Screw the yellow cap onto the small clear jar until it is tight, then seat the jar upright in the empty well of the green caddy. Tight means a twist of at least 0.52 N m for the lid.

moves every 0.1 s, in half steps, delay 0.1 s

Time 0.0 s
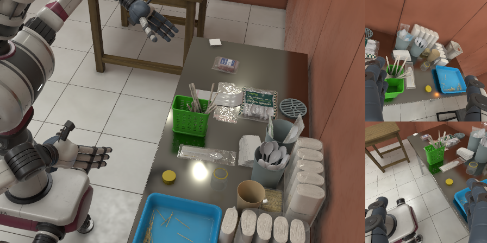C546 R442731446540555573585508448126t500425645i523574647m500574647r477574647e352718364 L493712557570545445462458418126t500576645i523426647m500426647r477426647e408715649

hold
L502500500
L507496496498498499500
L518490489493496498500
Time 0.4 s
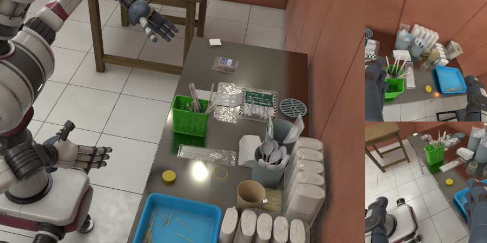C546 R442731446540555573585508448126t500425645i523574647m500574647r477574647e352718364 L494712557570545445462458418126t500576645i523426647m500426647r477426647e409715649

L532482481491494496500
L543474473486492495500
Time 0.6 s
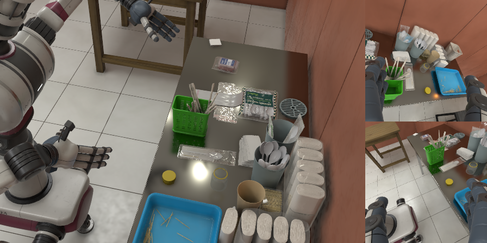C546 R442731446540555573585508448126t500425645i523574647m500574647r477574647e352718364 L496710555572542445463456418126t500576645i523426647m500426647r477426647e411713648

L551466464482490492500
L556462453479492491500e542452471
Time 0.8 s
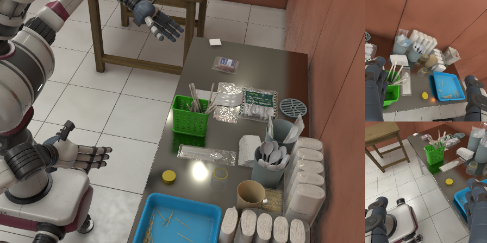C546 R442731446540555573585508447126t500425645i523574647m500574647r477574647e352718364 L501707552574538445465452420126t500576645i523426647m500426647r477426647e415709646

L559460440477496489500e546444463
L558458426476500487500e547436457
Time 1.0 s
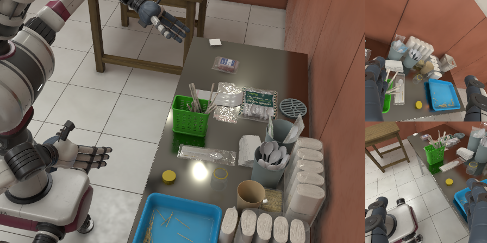C546 R442731446540555573585508447126t500425645i523574647m500574647r477574647e352718364 L507703547577531444465447422126t500576645i523426647m500426647r477426647e420703642

L552460411477506489500e553436447
L541466395477514491500e554434437
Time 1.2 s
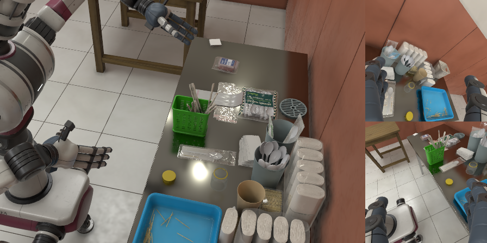C546 R442731446540555573585507447126t500425645i523574647m500574647r477574647e352718364 L513698538577523441462442428126t500576645i523426647m500426647r477426647e425696636

L530480381480522495500e554436429
L513498371485530500500e552436419
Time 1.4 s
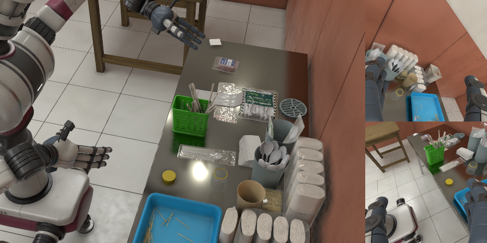C546 R442731446540556573585508447126t500425645i523574647m500574647r477574647e352718364 L517695526574517435457438435126t500576645i523426647m500426647r477426647e431688628

L497518365494536508500e549438409
L483542366504540516500e545440400
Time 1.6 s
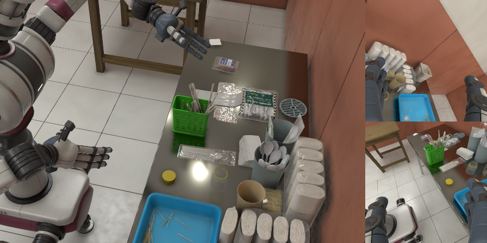C546 R442731446540555573585507447126t500425645i523574647m500574647r477574647e352718364 L518695512566514426450435443126t500576645i523426647m500426647r477426647e436682619

L474568374516540521500e538444396
L466590391528538528500e532450389
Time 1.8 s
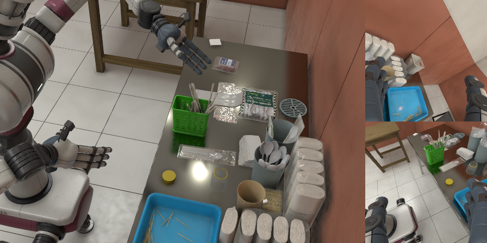C546 R442731446540555573585508447126t500425645i523574647m500574647r477574647e352718364 L515701498553520418446433449126t500576645i523426647m500426647r477426647e440676608

L464606414537532532500e523456389
L467618442546522534500e515460389
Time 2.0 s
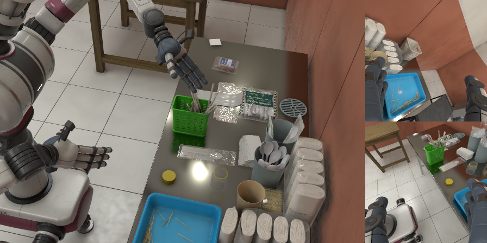C546 R442731446540556573585508447126t500425645i523574647m500574647r477574647e352718364 L511711487539534415446433449126t500576645i523426647m500426647r477426647e443671596

L473618468554512534500e509466390
L482612492559502530500e504474394
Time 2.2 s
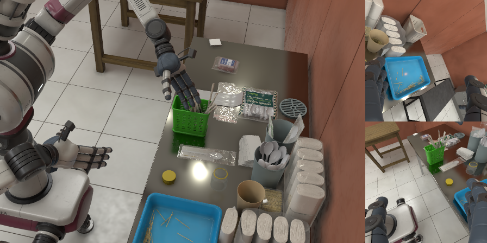C546 R442731446540555573585508447126t500425645i523574647m500574647r477574647e352718364 L508724482527553420450436441126t500576645i523426647m500426647r477426647e444668585

L493602512560494524500e499480399
L503586528558486516500e495484406
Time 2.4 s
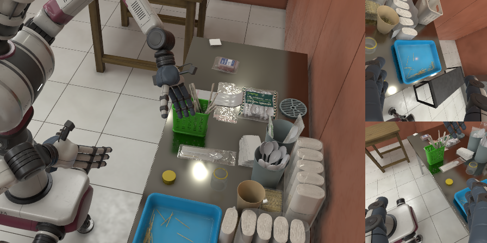C546 R442731446540555573585508447126t500425645i523574647m500574647r477574647e352718364 L506737482521572433456446428126t500576645i523426647m500426647r477426647e445666574

L509564535554482509500e491488416
L511546536549480504500e490492426
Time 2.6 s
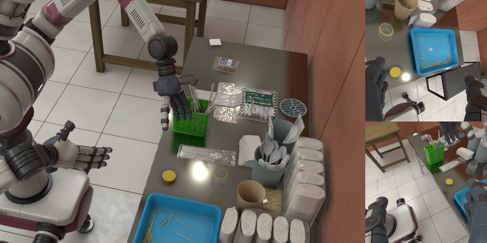C546 R442731446540555573585508447126t500425645i523574647m500574647r477574647e352718364 L507745486520585451463460416126t500576645i523426647m500426647r477426647e444665566

L513534536541482500500e491496438
L514522530532484498500e492498452
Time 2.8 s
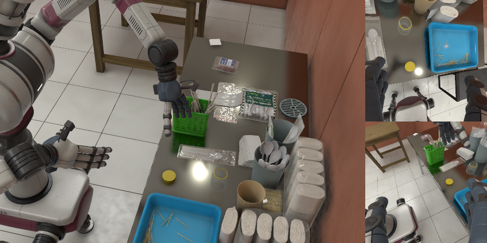C546 R442731446540555573585508447126t500425645i523574647m500574647r477574647e352718364 L508750490522592467469475408126t500576645i523426647m500426647r477426647e443664559

L510512522522488498500e493500465
L507504513514492499500e495500479
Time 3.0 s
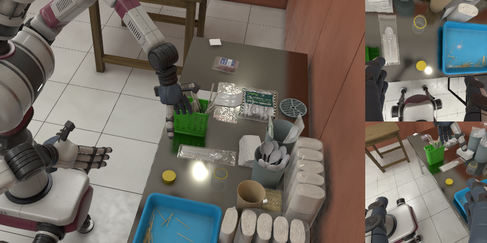C546 R442731446540555573585508448126t500425645i523574647m500574647r477574647e352718364 L509752493524595478474485405126t500576645i523426647m500426647r477426647e442664555

L503502505
hold
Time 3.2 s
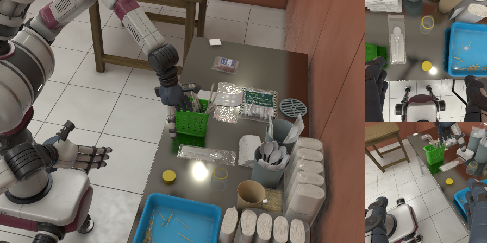C546 R442731446540555573585508447126t500425645i523574647m500574647r477574647e352718364 L510752495525595483476489403126t500576645i523426647m500426647r477426647e442664554

hold
R512516491505506497500t500506500i500494500m500494500r500494500 L493520498t500493500i500507500m500507500r500507500
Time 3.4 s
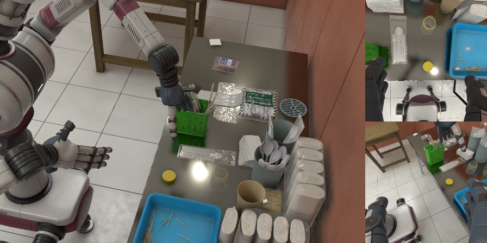C546 R442731446540555573585508448126t500425645i523574647m500574647r477574647e352718364 L510752495525595483476489403126t500576645i523426647m500426647r477426647e442664554

R531534482509512494500t500512500i500488500m500488500r500488500 L489544497t500488500i500512500m500512500r500512500
R548552471514518490500 L482570494t500488500i500512500m500512500r500512500
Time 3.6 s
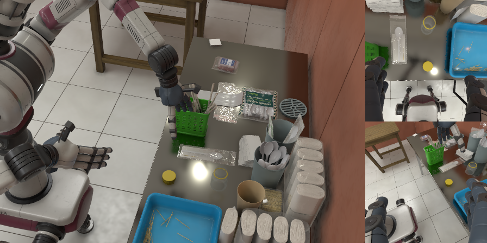C546 R444733445543553573583508445125t500427645i523570647m500570647r477570647e351720364 L509755494525595483476489403125t500572645i523430647m500430647r477430647e443665553

R562566468517522487500t500509499i500490499m500490499r500490499 L476586494t500490500i500511500m500511500r500511500
R566574469517526485500t500507499i500489499m500489499r500489499 L469594493t500493500i500511500m500511500r500511500
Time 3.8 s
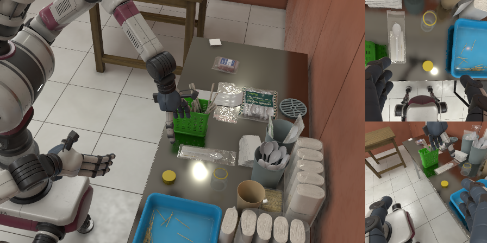C546 R449738442550547573580508440109t500435645i523562647m500562647r477562647e350722364 L507763494525595483476489403109t500565645i523438647m500438647r477438647e444667550

R569576472515528486500t500506500i500489500m500489500r500489500 L467594492t500494500i500511500m500511500r500511500
R571576478511530487500t500506500i500495500m500495500r500495500 L462590487t500494500i500511500m500511500r500511500e508526457
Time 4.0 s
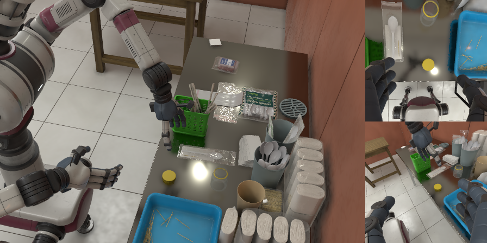C546 R457746438559540571575508434099t500439645i523556646m500556646r477556646e351723364 L504773493525595483476489404099t500561646i523444647m500444647r477444647e444670546

R574576483507532488500t500507500i500495500m500495500r500495500 L461588483t500493500i500511500m500511500r500511500e506530451
R574574492502532491500t500508500 L479588481t500492499i500504500m500504500r500504500e511544448
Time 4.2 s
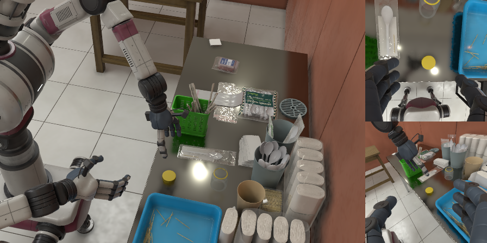C546 R465754436567534565567507427093t500442645i523552647m500552647r477552647e356721363 L500783492525595483476489404090t500558646i523450647m500450647r477450647e445673541

R574572498500534494500t500501500 L502588483t500492499i500504500m500504500r500504500e520556456
R575568502497536497500e640400533 L513572486t500491500i500504500m500504500r500504500e521554470
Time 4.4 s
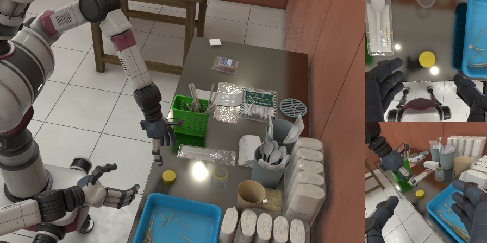C546 R472761436575532558559506419087t500446645i523550646m500550646r477550646e367716364 L498792489525595483476489404082t500554645i523454647m500454647r477454647e447679536

R575568502494538500500t500503499e660402554 L510550491t500497500i500500499m500500499r500500499e516540482
R569564505490538502500t500506500i500496500m500496500r500496500 L505524497t500496500i500504500m500504500r500504500e508520490
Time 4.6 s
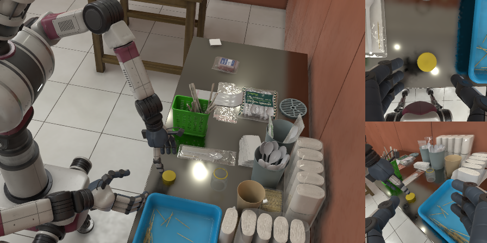C546 R480769436582532547548505413087t500445645i523550646m500550646r477550646e383706369 L500799488525595483476489404076t500550645i523456647m500456647r477456647e449683534

R567562512491538506500t500515500i500492500m500492500r500492500 L502508500t500499500i500502500m500502500r500502500e501504496
R565558519492538508500t500501500i500499500m500499500r500499500 Lt500496499i500502500m500502500r500502500
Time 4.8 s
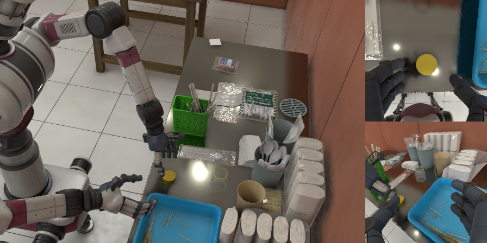C546 R488775436587534535536503407082t500448645i523548646m500548646r477548646e398701377 L500801488525595483476489404074t500548645i523457647m500457647r477457647e449684533

R561554522492536508500t500499499i500502500m500502500r500502500 Lt500499500
R548542519494528508500t500496499 L500500500t500490500i500505500m500505500r500505500
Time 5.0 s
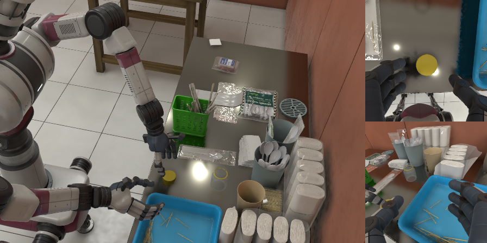C546 R495781438590537523524502403075t500453645i523545646m500545646r477545646e411701385 L500801488525595483476489404071t500547645i523458647m500458647r477458647e449684533

R533528514497520505500t500498500 Lt500498500i500499500m500499500r500499500
R517514510499512502500 Lt500495500i500502500m500502500r500502500
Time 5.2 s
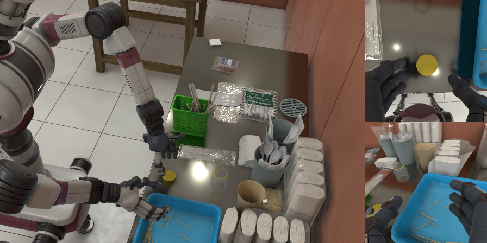C546 R499786439591540514515500401080t500450645i523548646m500548646r477548646e417702391 L500802488525595483476489404067t500544645i523460647m500460647r477460647e449684533

Lt500501500i500498500m500498500r500498500
hold
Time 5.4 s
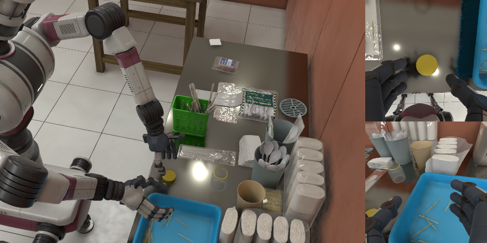C546 R501787440591540510511500401081t500449645i523548646m500548646r477548646e419702393 L500801488525595483476489404065t500543645i523459647m500459647r477459647e449684533

hold
hold
L505506497505500505500t500498500i500501500m500501500r500501500
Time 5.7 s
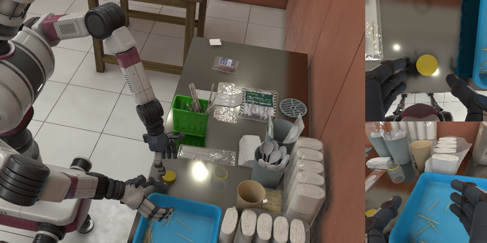C546 R501787440591540510511500401081t500449645i523548646m500548646r477548646e419702393 L500801488525595483476489404067t500543645i523459647m500459647r477459647e449684533

L509512494509500512500t500491499i500505500m500505500r500505500
L514522490514500521500t500497500i500501500m500501500r500501500
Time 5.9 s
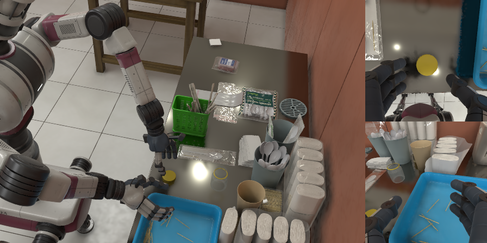C546 R501787440591540510511500401081t500449645i523548646m500548646r477548646e419702393 L501802487523596485476491403066t500543645i523459647m500459647r477459647e451687533

L518528489517500527500t500489499i500506500m500506500r500506500e539578507
L516534490519500528500t500501500i500501500m500501500r500501500
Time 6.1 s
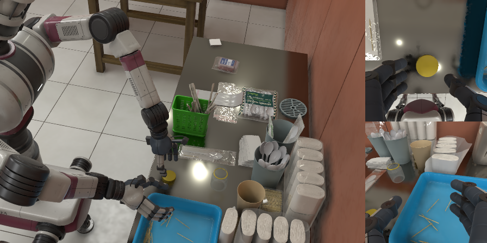C546 R501787440591540510511500401081t500449645i523548646m500548646r477548646e419702393 L502805487515598490477494403060t500539645i523461647m500461647r477461647e455695534

L512536491517500525500
L507536494510500514500
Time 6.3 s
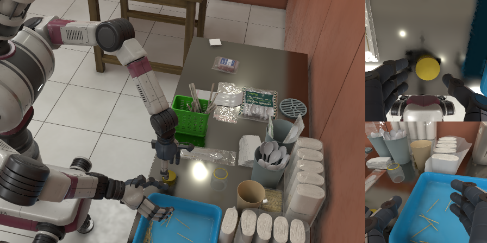C546 R501787440591540510511500401081t500449645i523548646m500548646r477548646e419702393 L503809486504600497478498403056t500536645i523463647m500463647r477463647e457704532

L503534497503500505500t500495500i500504500m500504500r500504500
L502526500t500495500i500505500m500505500r500505500
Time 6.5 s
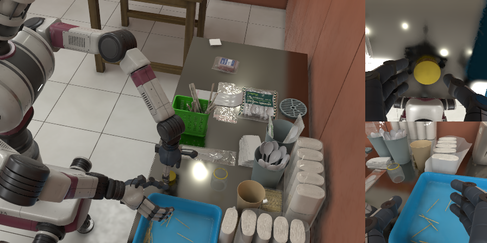C546 R501787440591540510511500401081t500449645i523548646m500548646r477548646e419702393 L504812485500600500478500403058t500539645i523462647m500462647r477462647e458709531

L500516500i500505500m500505500r500505500
L500506500t500495500i500505500m500505500r500505500
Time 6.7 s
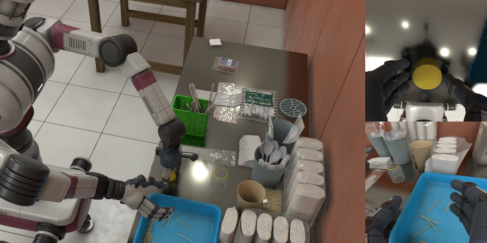C546 R501787440591540510511500401081t500449645i523548646m500548646r477548646e419702393 L504815485500600500478500403052t500535645i523466647m500466647r477466647e458711531

Lt500495500i500505500m500505500r500505500
Lt500495500i500505500m500505500r500505500
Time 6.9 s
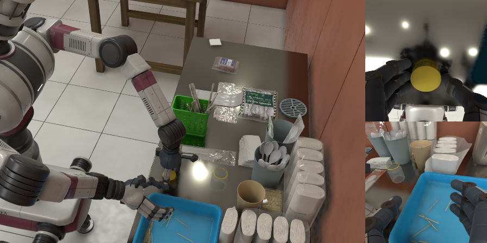C546 R501787440591540510511500401081t500449645i523548646m500548646r477548646e419702393 L504815485500600500478500403048t500534645i523468647m500467647r477468647e458711531

Lt500501500i500505500m500500499r500505500
Li500505500r500505500
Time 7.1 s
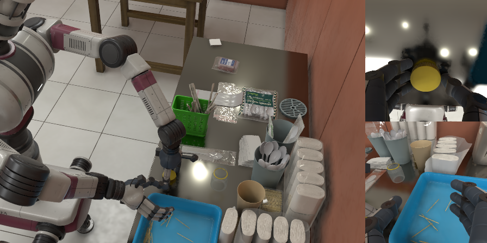C546 R501787440591540510511500401081t500449645i523548646m500548646r477548646e419702393 L504815485500600500478500403047t500532645i523471647m500468647r477471647e458711531

Li500505500r500505500
Li500505500r500505500
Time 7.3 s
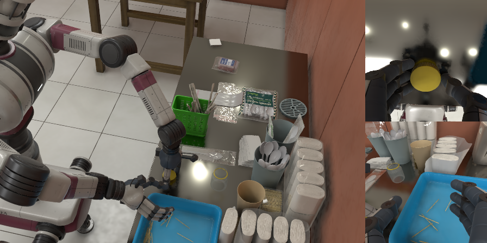C546 R501787440591540510511500401081t500449645i523548646m500548646r477548646e419702393 L504815485500600500478500403049t500534645i523474647m500467646r477474647e458711531

Li500505500m500500501r500505500
Li500505500r500505500
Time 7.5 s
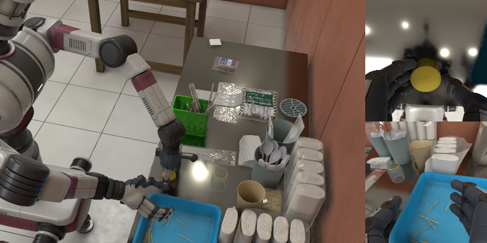C546 R501787440591540510511500401081t500449645i523548646m500548646r477548646e419702393 L504815485500600500478500403049t500534645i523476647m500467646r477476647e458711531

Li500505500r500501500
Li500505500
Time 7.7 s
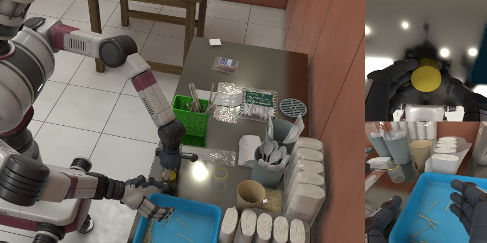C546 R501787440591540510511500401081t500449645i523548646m500548646r477548646e419702393 L504815485500600500478500403050t500535645i523479647m500467647r477478647e458711531

Li500501500r500501500
Lt500490498i500504498m500505499r500506498
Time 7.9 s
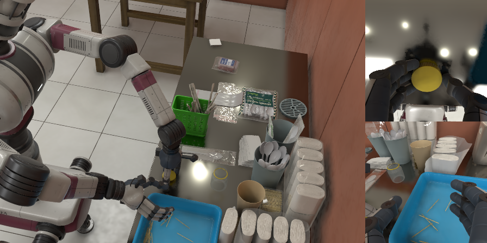C546 R501787440591540510511500401081t500449645i523548646m500548646r477548646e419702393 L504815485500600500478500403050t500535645i523480647m500467647r477477647e458711531

L500490500t500481495i500508497m500510498r500511497
L500468500498498499500t500475493i500512496m500513497r500514496
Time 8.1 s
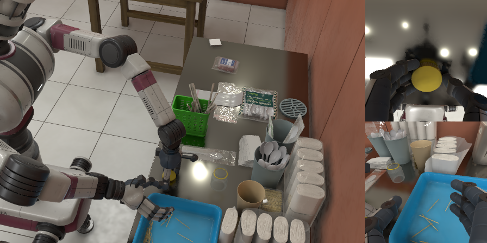C546 R501787440591540510511500401081t500449645i523548646m500548646r477548646e419702393 L504815485500600500478500403047t500534645i523480647m500468647r477478647e458710531

R506502509 L502438501495490495500i500511496r500514496
R518504522501502496500 L503410505492478492500t500477493i500511496m500513497r500516495
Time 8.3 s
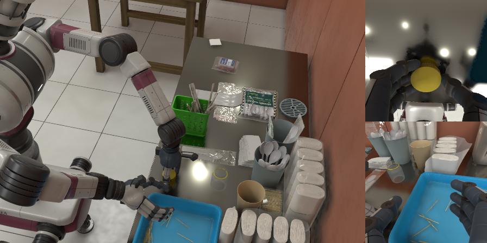C546 R501787440591540510511500401081t500449645i523548646m500548646r477548646e420702393 L504811485501600499479499402044t500531644i523483646m500469646r477478647e457704532

R534510543500504492500 L506396509489470488500i500510497e479402532
R547516562499504488500 L512394514486466487500i500509497
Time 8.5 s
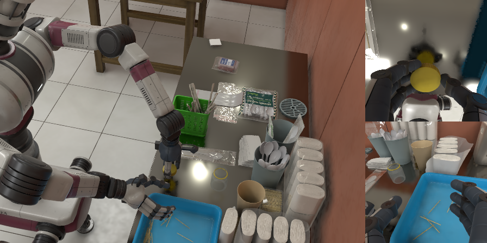C546 R503787443592539510510500401081t500449645i523548646m500548646r477548646e424704397 L504800486505600496488497401044t500531644i523483646m500469646r477478647e455694535

R554518575500506485500 L520400524486466487500
R556522576500506485500 L529406534486466487500
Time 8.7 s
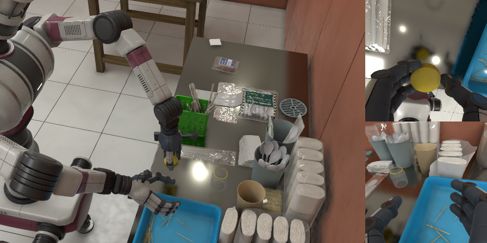C546 R509789450594534508509499400081t500449645i523548646m500548646r477548646e430709404 L506789487511599492500491400044t500531644i523484646m500469646r477478647e452684539

R556522576500506485500 L532422535489472490500
R555522577500506485500 L526446529492480494500
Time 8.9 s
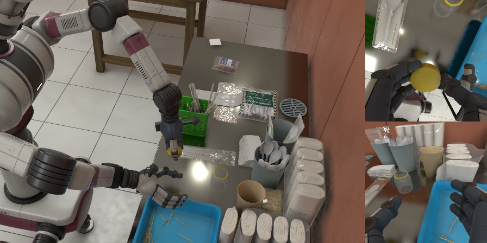C546 R515791458595530506506499400081t500449645i523548646m500548646r477548646e435715412 L510779491517598488512486402044t500531644i523484646m500469646r477478647e449677542

R551528578502506485500 L519472520497488495500
R546534577502506485500 L510490508500494498500
